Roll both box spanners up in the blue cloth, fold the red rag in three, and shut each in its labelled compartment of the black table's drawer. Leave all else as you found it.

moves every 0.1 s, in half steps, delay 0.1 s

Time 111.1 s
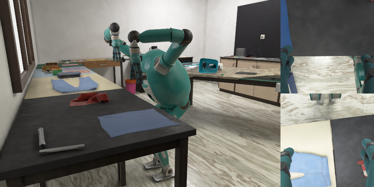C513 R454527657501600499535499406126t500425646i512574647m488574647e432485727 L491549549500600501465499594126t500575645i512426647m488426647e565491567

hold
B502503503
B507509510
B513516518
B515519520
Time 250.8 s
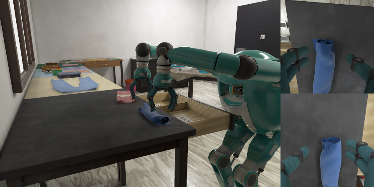C513 R501564515495600498591505540071t500455646i512544647m488544647e539517582 L522565466495600498409495460071t500545645i512457646m488457646e596522448

R508518496 L502518504t500499500i500501500m500501500
R514538490t500504500i500497500m500497500 L504540508
R520556487t500501500i500500499m500500499 L506560510
R524562485t500505500i500496500m500496500 L508566510
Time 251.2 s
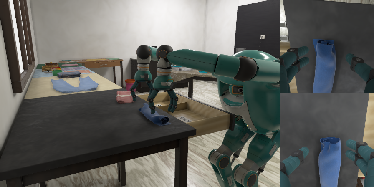C513 R502568514495600498591505540071t500456646i512544647m488544647e538519582 L522569467495600498408495460071t500544645i512457646m488457646e596524447

R516554488t500499500i500501500m500501500 L506554508
R506536494500502500500i500501500 L502532504
R502518500m500501500 L500516502
hold
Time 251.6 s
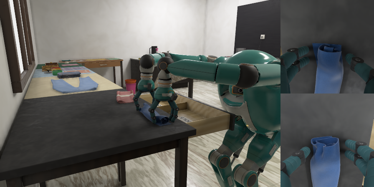C513 R506579511495600498592505540068t500457646i512542647m488543647e537524582 L523580469495600498408495460070t500544645i512457646m488457646e597529445

L500506500m500499500
Rt500504500i500496500m500496500 Lt500496500i500504500m500504500
Rt500512500i500488500m500488500 Lt500488500i500512500m500512500
Ri500488500 Lt500488500
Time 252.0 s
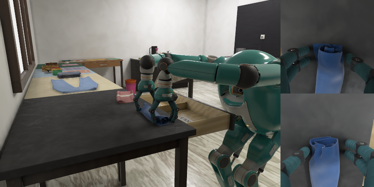C513 R506579511495600498592505539066t500458646i512541646m488541646e537524582 L523580469496600498408495460067t500542645i512459646m488459646e597529445

Rt500512500i500488500m500488500 Lt500488500i500512500m500512500
Rt500512500i500488500m500488500 Lt500488500i500511500m500511500
R498504500t500504499i500498500m500498500 Lt500496500i500507501m500507501
Rt500515496i500489498m500489498 Lt500490497i500507499m500507499
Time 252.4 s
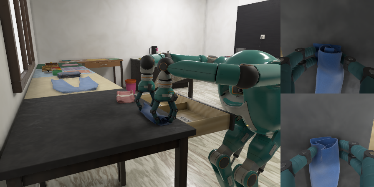C513 R506579511495600498592505540036t500473646i512527646m488527646e537524582 L523580469495600498408495460038t500527646i512472646m488473646e597530445

Rt500527489i500479494m500479494 Lt500477491i500517495m500517495
Rt500533483i500473490m500473490 Lt500467484i500526490m500526490
Rt500523488i500479492m500479492 Lt500472486i500523491m500523491
Rt500511496i500489497m500488497 Lt500486494i500513496m500515495
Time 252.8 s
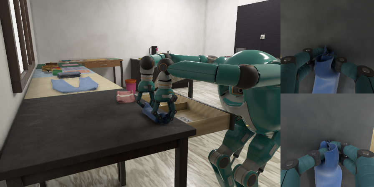C513 R506580511495600498592505539000t500494638i512511642m488512642e537525582 L523581469495600498408495460003t500507638i512487642m488487643e597530444

Lt500487495m500513496
Rt500517492i500484494m500483494 Lt500483492i500517494m500517494
Rt500520489i500482492m500481492 Lt500481490i500519493m500519492
Ri500481491m500480491 Lt500480489i500520492
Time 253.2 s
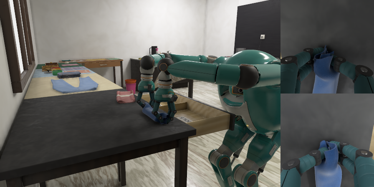C513 R506579511495600498592505539000t500494640i512511644m488512644e537524582 L523580469495600498408495460003t500507640i512487644m488488644e597530444

Rt500521488i500480491m500479491 Lt500479488i500521491m500520491
Lm500521491
R500500500 L498500500
R500488500t500522487i500479490m500478490 L498488500t500478487i500522490m500521490
R500474500 L500474500
R498458500t500522486e504472494 L500458500
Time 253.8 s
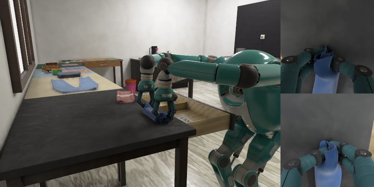C513 R506579511495600498592505540000t500494641i512511645m488512645e537524582 L523580469495600498408495460002t500507641i512487645m488488645e597529445

R500450500m500477489 L500448500
R500452500t500523486 L500452500m500522489
R500464500 L502464502
R500480500 L500482500t500477486
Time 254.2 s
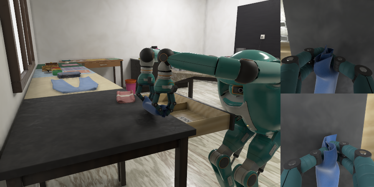C513 R506569511495600498592506539000t500494641i512511645m488511645e538519581 L523570469495600498408495460002t500507641i512487645m488488645e596524446

Ri500478489 L500492500
hold
hold
L500500500
hold
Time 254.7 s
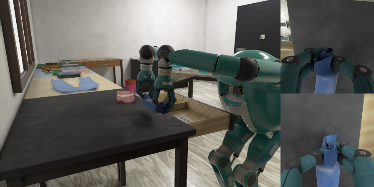C513 R506567511495600498592505540000t500494641i512511645m488512645e538518581 L523568469495600498408495460002t500507641i512487645m488488645e596523446

R502498500
L502500500
R502498500
hold
L500500500
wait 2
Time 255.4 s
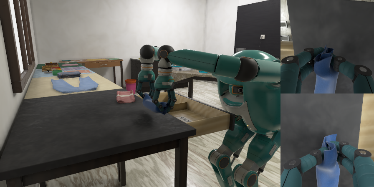C513 R506566511495600498592505540000t500494641i512511645m488512645e538517581 L523568469495600498408495460002t500507641i512487645m488488645e596523446

R510500512 L510500512
R523500529 L523500529
R543500551 L543498551
R560498572 L560496570
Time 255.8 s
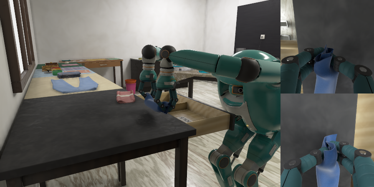C513 R509567516495600498592506540000t500494641i512511645m488512645e538517585 L527568473495600498408495460002t500507641i512487645m488488645e597523445

R570498584500498498500e499488604 L570496582
R570498586e505488598 L572498584
R572502586e511492596 L570502586
R572510586e517492593 L568508584500498500500
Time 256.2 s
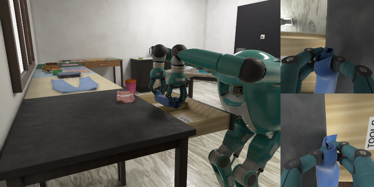C513 R524566533495600498591506540000t500494641i512510645m488512645e537516606 L542567490495600498408494460002t500507641i512487645m488488645e600523441

R572524584 L570520584
R568538580 L570534582
R562548572 L564546576
R556556566 L556556568
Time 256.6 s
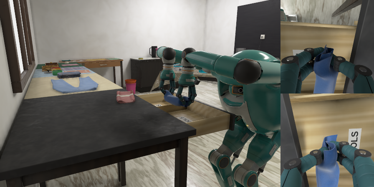C513 R539573551495600498591506540000t500494641i512510645m488512645e542516625 L557573508494600498409494459002t500507641i512487645m488488645e598525444

R548562557500500500500 L548562559
R537566547500500502500 L541564551500500500500
R517564528498500502500 L523558535500500502500
R496560508498500504500 L502552512498500504500
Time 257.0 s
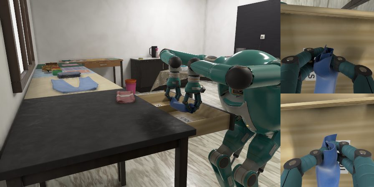C513 R548586562494600498591507540000t500494641i512510645m488512645e546520637 L567586520494600497409494460002t500507641i512487645m488488645e594532449

R482558494498500506500e492518494 L488548498498500504500
R478556489498500506500 L484544492498500504500
R480548491496500506500 L482542492498500506500
R482544494496500506500 L482540494498500506500
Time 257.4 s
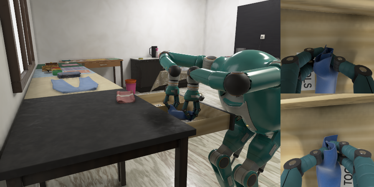C513 R545599561490599496591511540000t500494641i512510645m488512645e545524637 L565596520491600496409490460002t500507641i512487645m488488645e593537450

R488530494t500519488i500482491m500480490 L484538492498500506500
R494514496500500502500t500508496i500490496m500489496 L484534492e502512498
R498502500500500502500t500487503i500508501m500507501 L490526494500500504500t500481489i500519491m500518491e502506498
R498496504t500474504i500521502m500520501 L496512498t500492497i500510497m500509497
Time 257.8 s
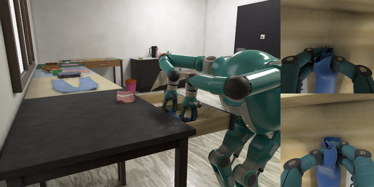C513 R542604560488599495591513540001t500493642i512511645m488512645e544528636 L561605518488599494409487460002t500507641i512487645m488488645e593541450

R496486510t500470503i500525501m500524501 L500500498t500513503i500492501m500492501
R494474514t500481502i500516501m500516501 L502494496t500526504i500481502m500480502
R494452512t500494500i500506500m500506500 L504484492t500529503i500477501m500477501
R494428506 L506474486t500517501i500486500m500485500
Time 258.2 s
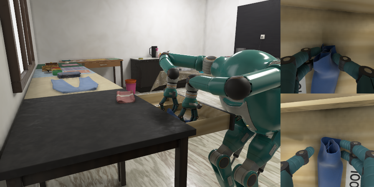C513 R541600562487599494591514540050t500465646i512532647m488533647e545526638 L561605518487599495409486460030t500524645i512477646m488477647e594542450

R492408500m500499500 L504454486t500505500i500495500m500495500
R490398496t500501500 L498430492t500499500
R488398484500502498500 L494406496
R483408468502506498500e487468462 L494394498
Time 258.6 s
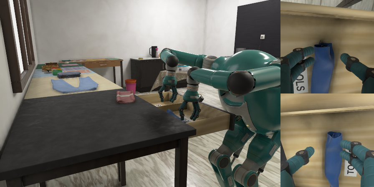C513 R539580562487599494591514540049t500466645i512533647m488532647e548519641 L562593515487599495410486460050t500534645i512467646m488468647e595536447

R476434443502512496500e474474439 L486398484500502498500
R468466423502518496500 L475412465500506498500
R464486413502520496500 L462436443500510496500
R466492411500520496500 L452466425500514496500
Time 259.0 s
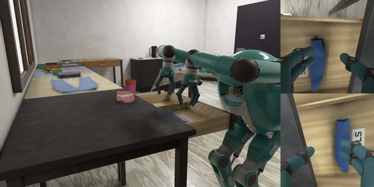C513 R534568549490599497594511531048t500467645i512533647m488532647e543514629 L557572510487599495408486463049t500534645i512468647m488468647e596524446

R466492411500522496500 L446486413502516496500
R466492411500522496500 L446492411502516496500
R468492419500518496500 L446494411500516496500
R470492427500516498500 L446492411500518496500
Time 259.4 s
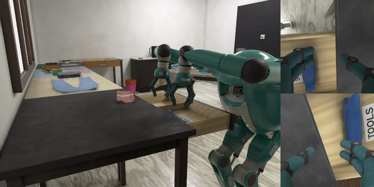C513 R527566530494600499599507516048t500467645i512533647m488532647e538515608 L546568492491600498404491473049t500534645i512468647m488468647e602524439

R479494449500512498500 L446492411500518496500
R491498476500506500500 L446494413500518498500
R496500494 L448494419500516498500
Re502490498 L454494429500514498500
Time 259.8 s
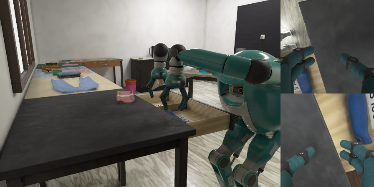C513 R523565521495600500600505509048t500467645i512533647m488532647e537515595 L534567472494600499401494486049t500534645i512468647m488468647e603524438

R500500500500500500500 L469496449500510498500
L485498476
L494498494
hold
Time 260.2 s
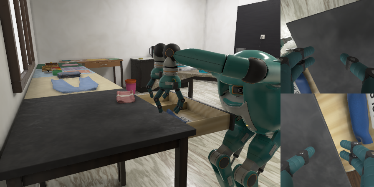C513 R523565521495600500600505508048t500467645i512533647m488532647e537514595 L528566463495600500400495492049t500534645i512468647m488468647e601524440

hold
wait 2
B500498500
B500495500
B500492500
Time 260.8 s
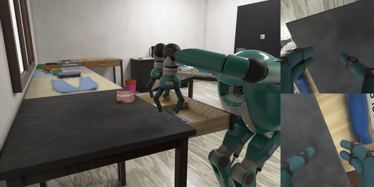C513 R523565521495600500599505509048t500467645i512533647m488532647e537514595 L528566464495600500400495491049t500534645i512468647m488468647e601523440

R500500502 L500500502 B500488500
B500485500
B500482500
B500480500
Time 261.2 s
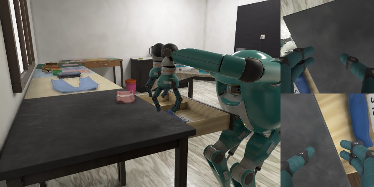C513 R521565525495600500599505509048t500467645i512533647m488532647e535514600 L526566468495600500400495491049t500534645i512468647m488468647e599523445

B500477500
B500474501
B500472501
B500469500
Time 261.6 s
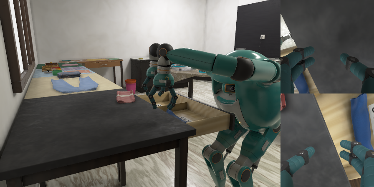C513 R517565534495600500599505509048t500467645i512533647m488532647e531514609 L522566477495600500401495491049t500534645i512468647m488468647e595523454

B500468500
B500466500
B500464500
B500463500
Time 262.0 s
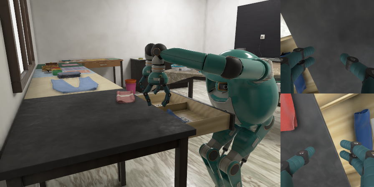C513 R512565547495600500599505509048t500467645i512533647m488532647e526514621 L517566489495600500401495491049t500534645i512468647m488468647e590523466

B500461501
B500461501
B500461500
B500461500
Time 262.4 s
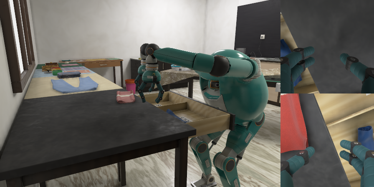C513 R505565562495600500599505509048t500467645i512533647m488532647e519514636 L510566505495600499401495491049t500534645i512468647m488468647e583523481

B500461500
B500461501
B500462501
B500463500
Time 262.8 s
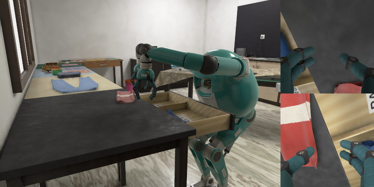C513 R498565577495600500599505509048t500467645i512533647m488532647e512514652 L503566520495600499401495491049t500534645i512468647m488468647e576523497

B500463500
B500465500
B500467500
B500469500
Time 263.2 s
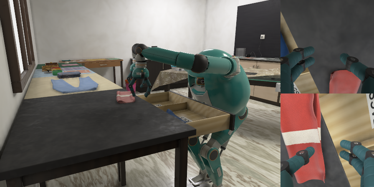C513 R492565592495600500599505509048t500467645i512533647m488532647e506514666 L497566535495600499401495491049t500534645i512468647m488468647e570523511

B500471501
B500473501
B500475500
B500478500
